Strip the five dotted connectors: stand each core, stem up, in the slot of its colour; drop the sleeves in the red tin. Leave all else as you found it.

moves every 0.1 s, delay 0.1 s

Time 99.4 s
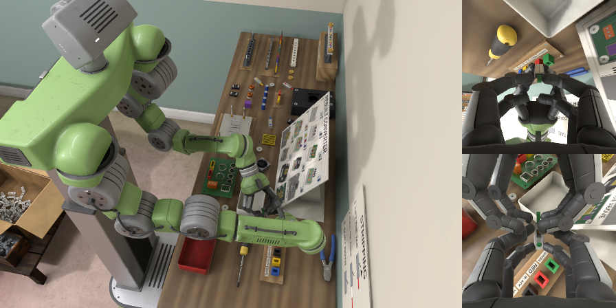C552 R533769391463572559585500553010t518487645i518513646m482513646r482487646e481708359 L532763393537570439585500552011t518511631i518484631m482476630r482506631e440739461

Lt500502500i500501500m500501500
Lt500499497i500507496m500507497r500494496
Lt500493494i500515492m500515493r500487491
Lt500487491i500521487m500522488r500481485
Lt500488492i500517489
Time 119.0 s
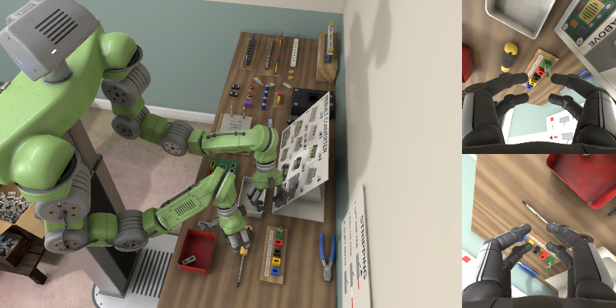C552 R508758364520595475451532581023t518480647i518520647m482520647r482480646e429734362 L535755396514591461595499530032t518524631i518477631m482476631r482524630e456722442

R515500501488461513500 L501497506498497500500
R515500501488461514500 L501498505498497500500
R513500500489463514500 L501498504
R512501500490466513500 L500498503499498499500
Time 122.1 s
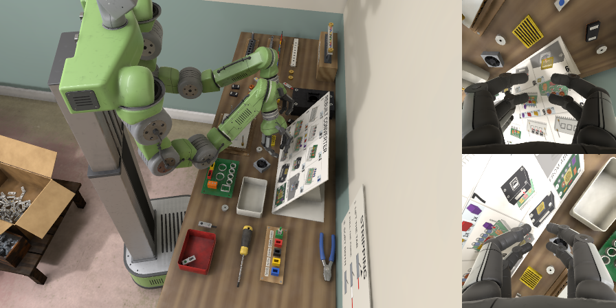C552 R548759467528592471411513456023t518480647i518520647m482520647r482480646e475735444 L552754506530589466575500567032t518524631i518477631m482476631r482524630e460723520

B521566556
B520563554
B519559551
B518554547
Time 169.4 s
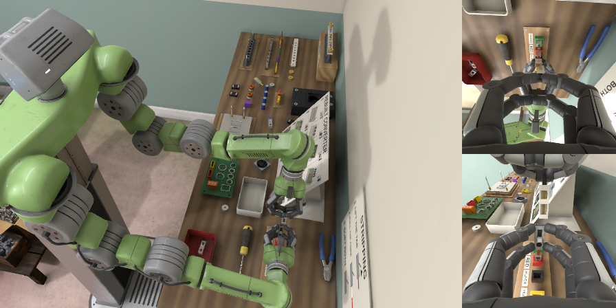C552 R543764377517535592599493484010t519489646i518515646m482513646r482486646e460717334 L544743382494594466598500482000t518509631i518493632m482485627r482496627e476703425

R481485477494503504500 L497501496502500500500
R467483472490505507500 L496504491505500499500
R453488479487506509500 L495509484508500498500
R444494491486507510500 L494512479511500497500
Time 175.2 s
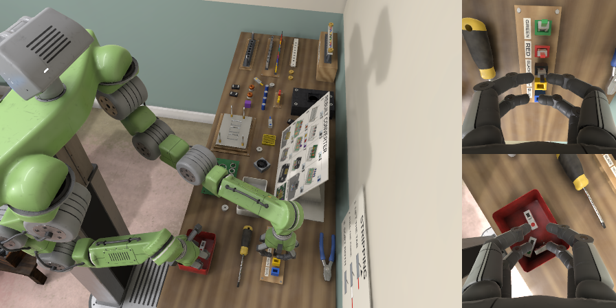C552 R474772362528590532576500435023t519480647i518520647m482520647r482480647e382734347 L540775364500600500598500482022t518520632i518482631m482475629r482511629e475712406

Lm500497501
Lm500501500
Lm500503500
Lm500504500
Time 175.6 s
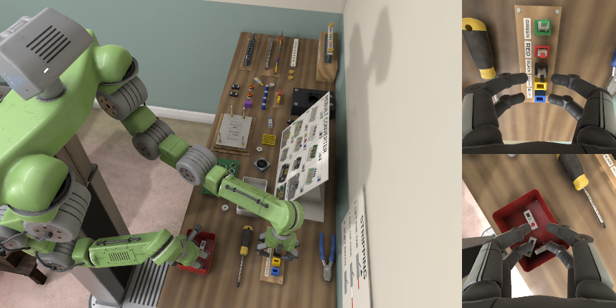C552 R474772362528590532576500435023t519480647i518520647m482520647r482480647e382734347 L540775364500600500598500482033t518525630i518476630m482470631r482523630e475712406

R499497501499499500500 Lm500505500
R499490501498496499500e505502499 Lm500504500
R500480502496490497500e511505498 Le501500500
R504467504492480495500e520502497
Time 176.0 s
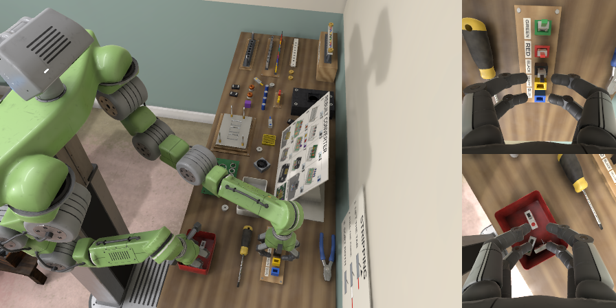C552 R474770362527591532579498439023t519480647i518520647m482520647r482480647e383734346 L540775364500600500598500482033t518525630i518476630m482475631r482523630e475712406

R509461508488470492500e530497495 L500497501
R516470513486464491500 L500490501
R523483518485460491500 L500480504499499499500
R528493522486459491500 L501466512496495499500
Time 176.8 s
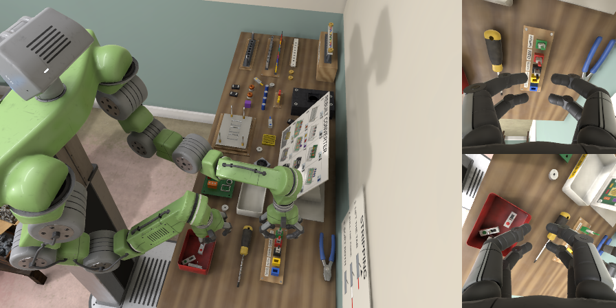C552 R492757375521595522585471544023t519480647i518520647m482520647r482480647e411734347 L542757376506599485600494500033t518525631i518476630m482476631r482523630e471710416

R526502520487458493500 L510476561477477501500
R524501519488458494500 L510479561476477503500
R523501518489458495500e529494513 L510481561475477504500
R523502517489458495500e528493513 L510484562474478506500e494506538
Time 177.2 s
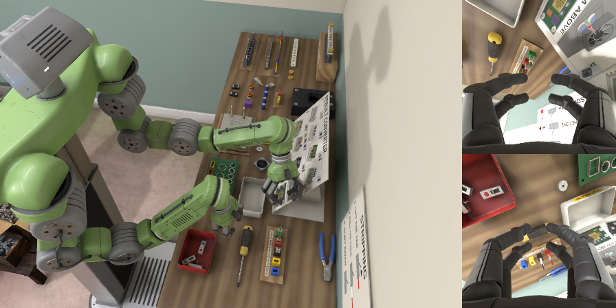C552 R502758383518597516547477585023t519480647i518520647m482520647r482480647e426734352 L546748397514590459595499531033t518525630i518476630m482476631r482523630e464713435

R523501516489458495500e528493514 L510486562473479507500e499505536
R522502517490457496500e527493515 L509490559474482508500e502501534
R523501517490457497500e527492515 L509491551477485508500
R522502517490457498500 L506495536483489506500
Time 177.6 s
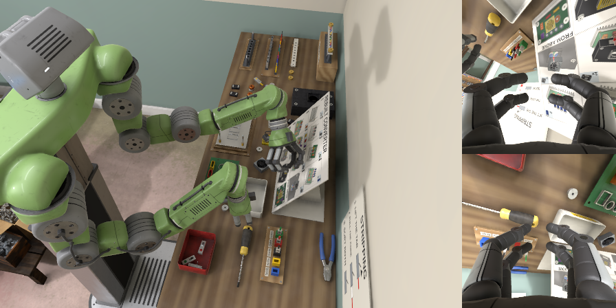C552 R513759391514599510478493597023t519480647i518520647m482520647r482480647e438731358 L551741425524568431579528555033t518525631i518476630m482476631r482523630e462714451

R522502516491457499500 L503496521490494504500
R522501515492457499500 L500498508496498502500
R522501515492457499500
R522502516492457500500 L498499499
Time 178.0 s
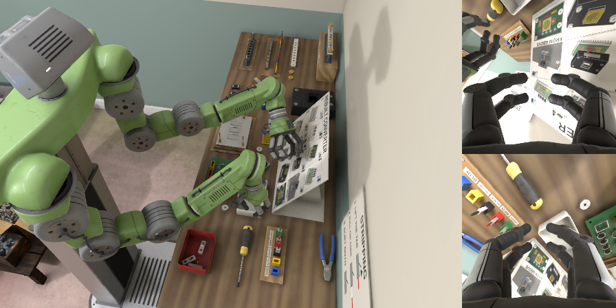C552 R523760398510599504424505565023t519480647i518520647m482520647r482480647e450727366 L553740434526560424573539556033t518525631i518476630m482476631r482523630e464713457

R522502516493458501500
R520501515494460501500
R517501513495466501500
R512501509497476501500
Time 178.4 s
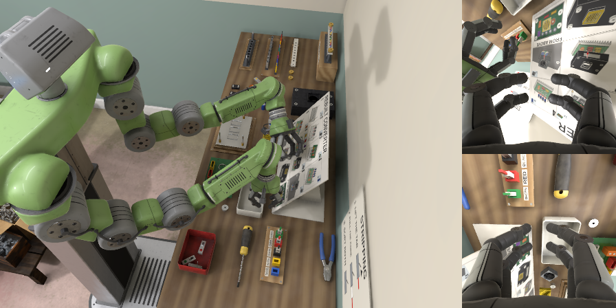C552 R532760405506600498401506509023t519480647i518520647m482520647r482480647e461722373 L553740434526560425573539557033t518525631i518476630m482476631r482523630e464713457

R506500504498485500500
R501500500
hold
R499500499
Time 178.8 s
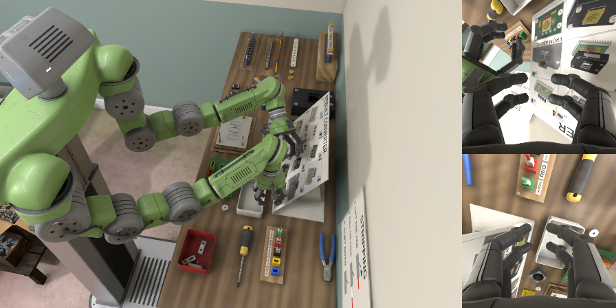C552 R535761407506600496401505490023t519480647i518520647m482520647r482480647e465718376 L553740434526560425573539556033t518525631i518476630m482476631r482523630e464713457

hold
hold
hold
hold
R498499497 L498498498
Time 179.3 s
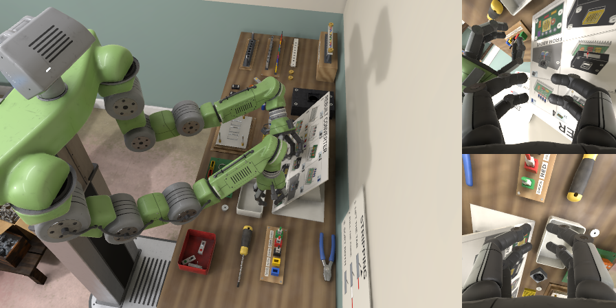C552 R536761407506600496401506491023t519480647i518520647m482520647r482480647e465719376 L553740434526560424573539556033t518525631i518476630m482476631r482523630e464713457

L498499497
R498499498
hold
L499499499
hold
B500501501
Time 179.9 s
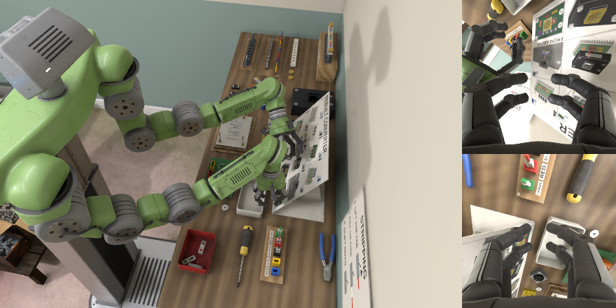C552 R535761407506600497401506491023t519480647i518520647m482520647r482480647e465719376 L553740433526560424573539556033t518525631i518476630m482476631r482523630e464713457

B502506503
B503512507
R499499501 B505519511
B506526515
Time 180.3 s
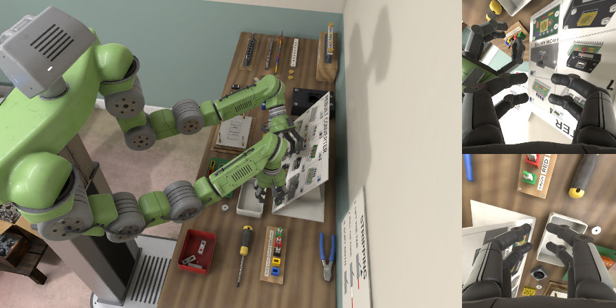C552 R536761411506600497401506489023t519480647i518520647m482520647r482480647e466719379 L554740437527560425572539558033t518525631i518476630m482476631r482523630e464713460

B508532519
B509537522
B511542525
B512547528
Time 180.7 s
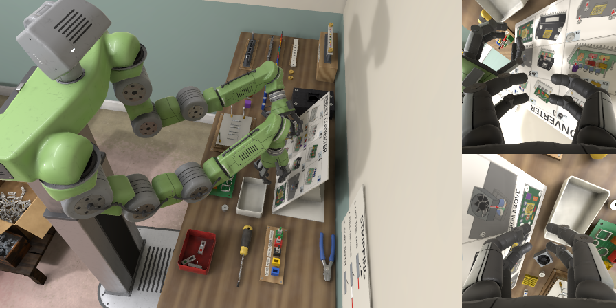C552 R541761434506600497402506484023t519480647i518520647m482520647r482480647e472719395 L557740461532560427568539562033t518525631i518476630m482476631r482523630e466713476

B512552531
B513555532
B514558534
B514560536
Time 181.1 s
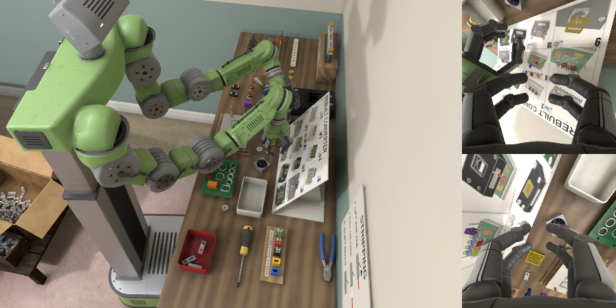C552 R546761468507600498403506475023t519480647i518520647m482520647r482480647e480719422 L559740497538560430562539568033t518525631i518476630m482476631r482523630e467713502

B514562537
B514563537
B515563537
B514562536
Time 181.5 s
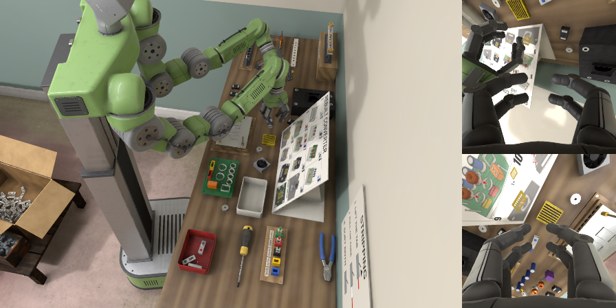C552 R547761510507600498407506464023t519480647i518520647m482520647r482480647e486719457 L557740540546560434555539574033t518525631i518476630m482476631r482523630e465713535

B514560536
B514558534
B513556533
B512552531
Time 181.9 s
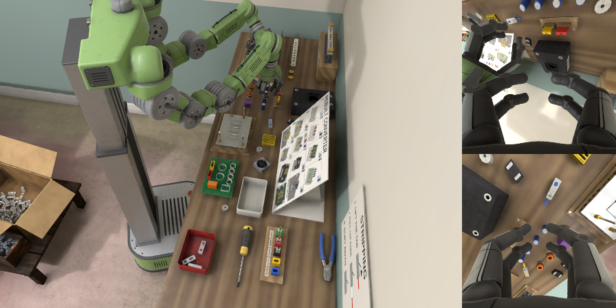C552 R544761550507600499411506455023t519480647i518520647m482520647r482480647e489719491 L551740581552560439547539579033t518525630i518476630m482476631r482523630e459713566

B511547529
B511543525
B510538522
B508533519
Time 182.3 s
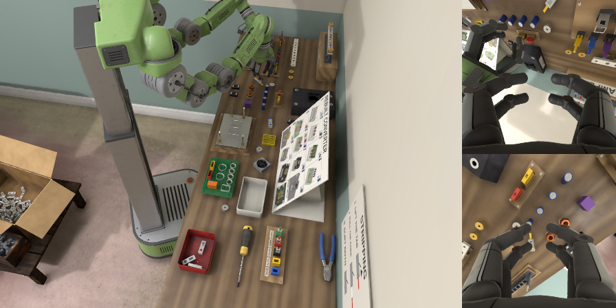C552 R538761581507600499415506448023t519480647i518520647m482520647r482480647e489719518 L542740612557560444540539583033t518525631i518476630m482476631r482523630e452713591

B506527516
B505520512
B504513508
B502507504
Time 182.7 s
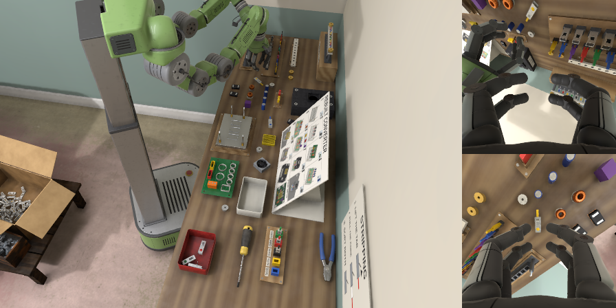C552 R534761597507600500417506444023t519480647i518520647m482520647r482480647e487719534 L537740629559560446537539584033t518525631i518476630m482476631r482523630e448713605

hold
hold
hold
hold
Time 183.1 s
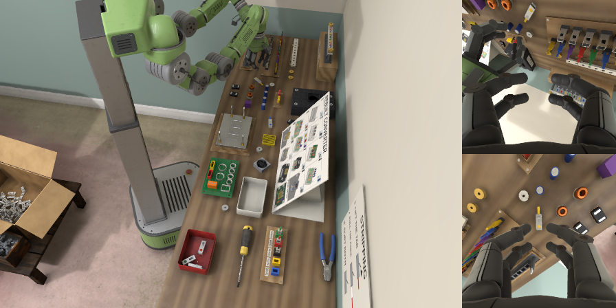C552 R534761598507600500418506444023t519480647i518520647m482520647r482480647e487719536 L537740629560560447536539585033t518525631i518476630m482476631r482523630e447713607

hold
R501504502500500503500e505490501 Le501494501
R503511503500499505500e509487503
R504521502500499505500
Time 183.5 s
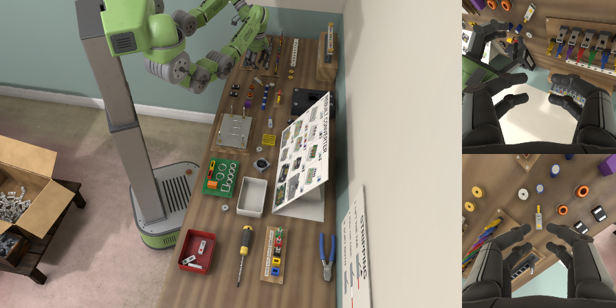C552 R534762599504600500418503444023t519480647i518520647m482520647r482480647e488717537 L537740630560560447536539585033t518525630i518476630m482476631r482523630e447713607

R502530500
R501525500501500501500
R500517499
R499508498
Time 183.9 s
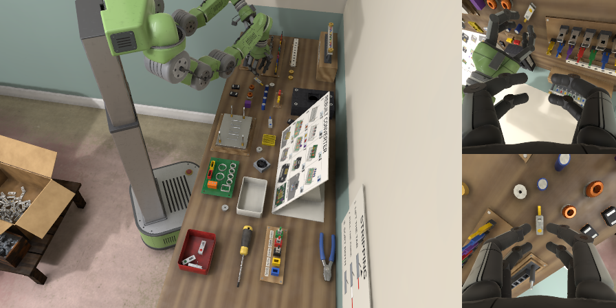C552 R535773600500600500418500443023t519480647i518520647m482520647r482480647e490717538 L537740630560560447536539585033t518525631i518476630m482476631r482523630e447712607

hold
hold
hold
hold
hold
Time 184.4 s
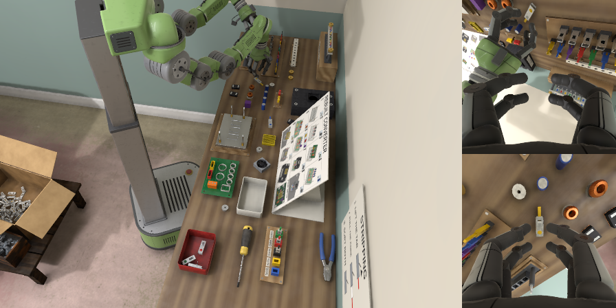C552 R535774600500600500418500443023t519480647i518520647m482520647r482480647e490718537 L537740630560560447536539585033t518525631i518476630m482476631r482523630e447712607

hold
R499504498e501494501
R499511498e500495500
R499519498500501500500e501499499
R499523498e501504500
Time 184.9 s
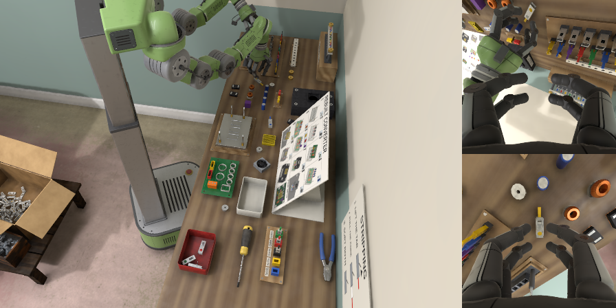C552 R535776600500600500418500443023t519480647i518520647m482520647r482480647e490717537 L537740630560560447536539585033t518525631i518476630m482476631r482523630e447711607

R499519498
R499514499
R499507499
hold
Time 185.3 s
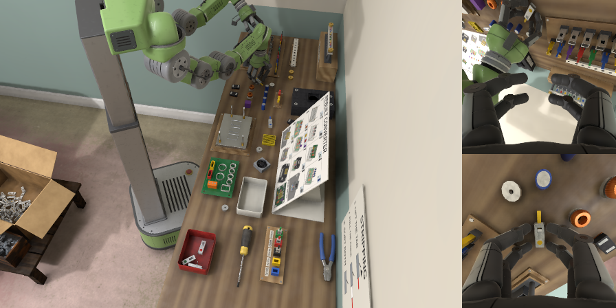C552 R535785600500600499417500444023t519480647i518520647m482520647r482480647e490718537 L537740630560560447536539585033t518525631i518476630m482476631r482523630e447712607

hold
Rt500503500i500497500m500497500r500503500
Rt500505500i500494500m500495500r500505500
hold
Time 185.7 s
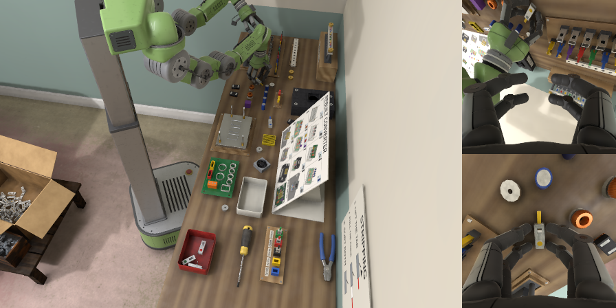C552 R535785600500600500417500444021t519482647i518519647m482519647r482481647e490718537 L537740630560560447536539585033t518525631i518476630m482476631r482523630e447712607

Rt500505500i500494500m500494500r500505500
Rt500501500i500499500m500495500r500505500
Rm500499500r500502500
Rt500510496i500485494m500486494r500514494
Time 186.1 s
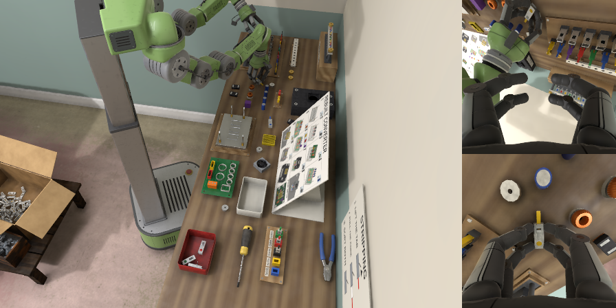C552 R535785600500600500417500444015t519485647i518516647m482515647r482485647e490718537 L537740630560560447536539585033t518525631i518476630m482476631r482523630e447712607

Rt500520491i500472486m500473486r500526487
Rt500526486i500463478m500463478r500535479
R499500498m500465479
hold
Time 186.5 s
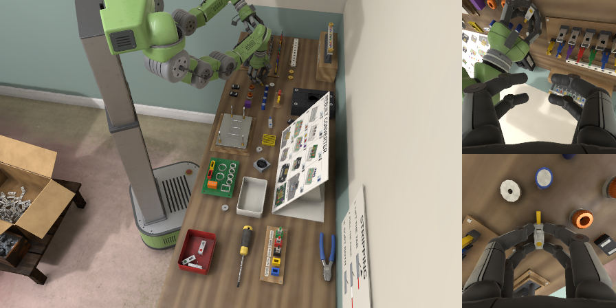C552 R535785600500600500417500444010t519487646i518513646m482513646r482487646e490718537 L537740630560560447536539585033t518525631i518476630m482476631r482523630e447712607

Rm500466480
Ri500465479
R499499498
R499492498
R499483498501500499500
R499469499502500497500
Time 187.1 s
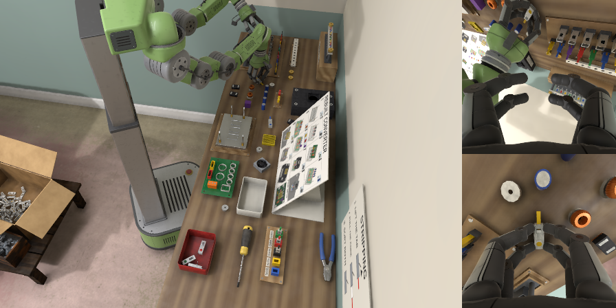C552 R535783600500600500418500443010t519487646i518513646m482513646r482487646e490718537 L537740630560560447536539585033t518525630i518476630m482476631r482523630e447712607

R499459499503500495500
R500456498507500486500
R501461497512500476500
R501470495515500471500
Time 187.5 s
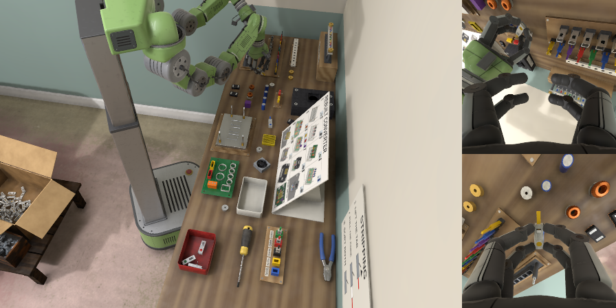C552 R536768600515598508419517444010t519487646i518513646m482513646r482487646e486722534 L537740630559560447536539585033t518525631i518476630m482476631r482523630e447712607

R502477496515500471500
R501485497512500477500
R501491498508500484500
R501496499504500492500
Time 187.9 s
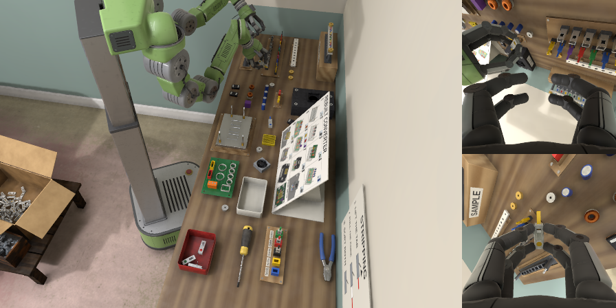C552 R537758599549583526432555451010t519487646i518513646m482513646r482487646e473736522 L537740630560560447536539585033t518525631i518476630m482476631r482523630e447712607

R500498499501500497500
hold
hold
hold
hold
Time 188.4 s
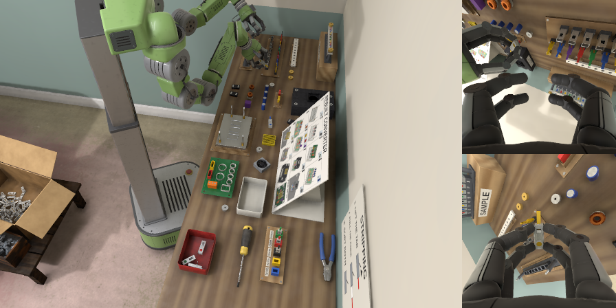C552 R538758599552581528435559452010t519487646i518513646m482513646r482487646e471739520 L537740630560560447536539585033t518525631i518476630m482476631r482523630e447712607

R500499499 B500498499
B498493496
B496485491
B493476486
B491468481
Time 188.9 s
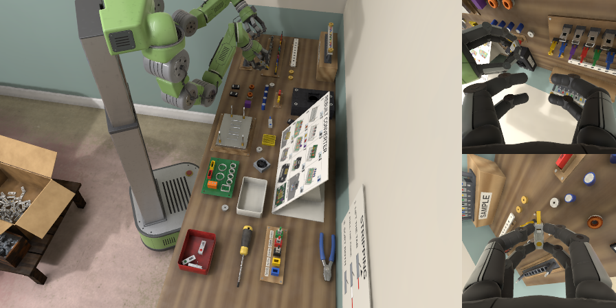C552 R539758596553581527434559453010t519487646i518513646m482513646r482487646e471739516 L538740626559560446537540584033t518525631i518476630m482476631r482523630e448712603

B489460477
B487454473
B485448469
B483443466
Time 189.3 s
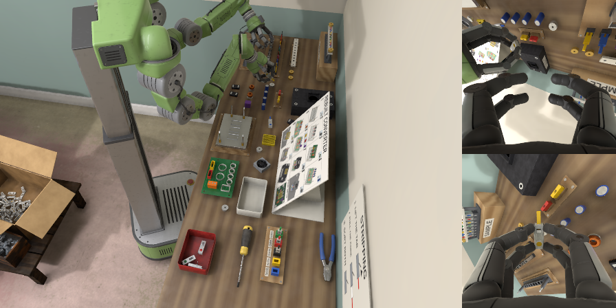C552 R545758569554581523431559458010t519487646i518513646m482513646r482487646e471739495 L546740600555560442543539581033t518525631i518476630m482476631r482523630e454712584

B482439464
B481436462
B480432459
B479430458
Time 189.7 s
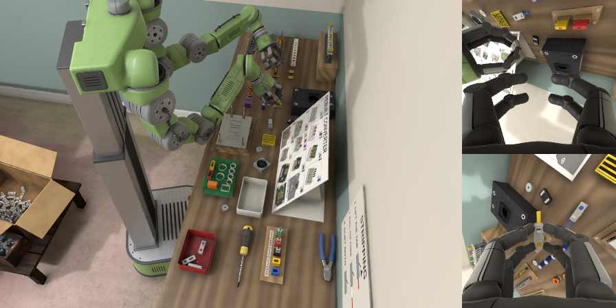C552 R550758535556581518428559464010t519487646i518513646m482513646r482487646e470739463 L554740565550560437550539577033t518525631i518476630m482476631r482523630e462712553

B479430459
B480431459
B480433460
B481436461
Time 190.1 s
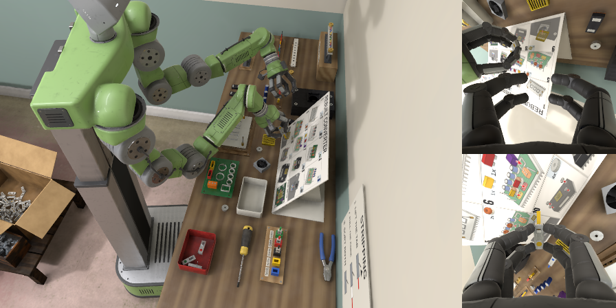C552 R552758487558581512424559473010t519487646i518513646m482513646r482487646e463739426 L559740516542560432559539571033t518525631i518476630m482476631r482523630e467712516

B482439463
B483443466
B485448469
B487454473
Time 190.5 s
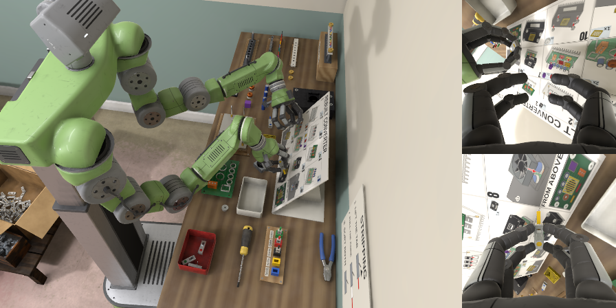C552 R547758438559581504421559483010t519487646i518513646m482513646r482487646e453739394 L558740467533560427567539563033t518525631i518476630m482476631r482523630e467712483

B489460477
B491467481
B493476485
B496484490
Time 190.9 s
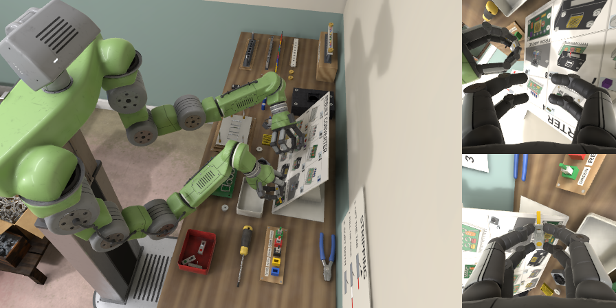C552 R542758411559580500420559489010t519487646i518513646m482513646r482487646e445739373 L555740438528560425572539558033t518525631i518476630m482476631r482523630e465712461

B498492496
hold
hold
hold
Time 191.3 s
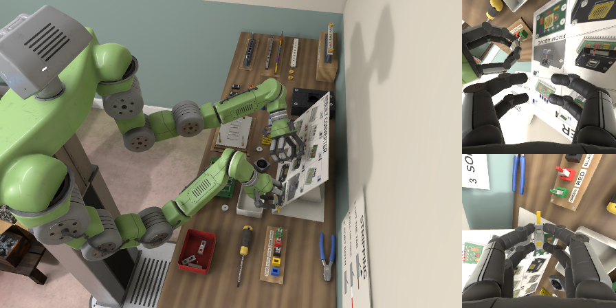C552 R540758404559581499420559490010t519487646i518513646m482513646r482487646e443738368 L554740431526560425573539557033t518525631i518476630m482476631r482523630e464712455

hold
hold
R498498496505503500500
R499498494511508501500
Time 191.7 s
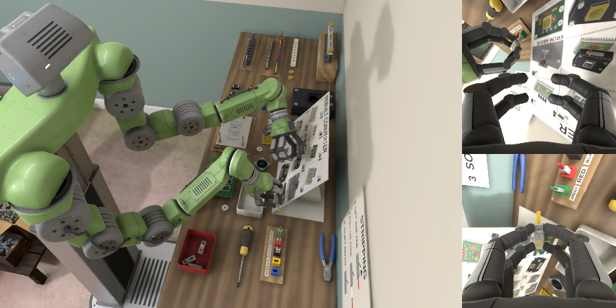C552 R540758405559581499420559490010t519487646i518513646m482513646r482487646e443739368 L554740432526560424573539556033t518525631i518476630m482476631r482523630e464712456

R500499491520515503500
R500499487527522506500
R500498484533527509500
R500497482536529510500
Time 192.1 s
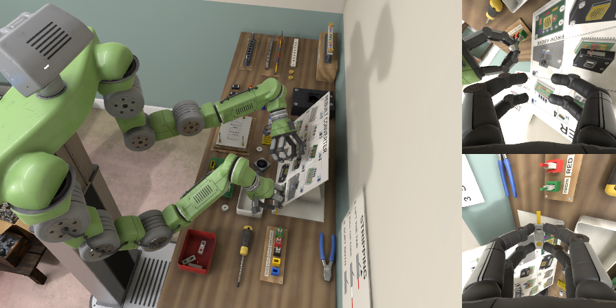C552 R540758402556582508418553522010t519487646i518513646m482513646r482487646e443739364 L554740432526560424573539556033t518525631i518476630m482476631r482523630e464712456

R499498481536530512500
R499498481535530515500
R500498482535530517500
R500498482534529519500
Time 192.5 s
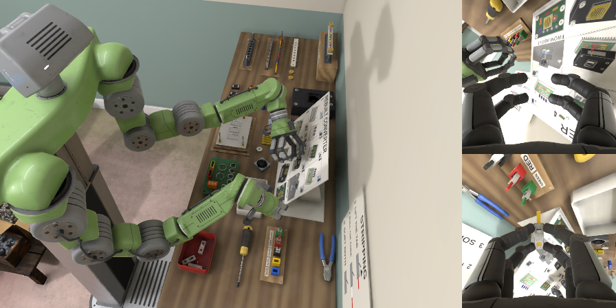C552 R540757395549582529434513574010t519487646i518513646m482513646r482487646e443739356 L554740432526560425573539556033t518525631i518476630m482476631r482523630e464712456

R500499482533529521500
R500498482532528523500
R500499482532527525500
R500499482531527527500 L498499498
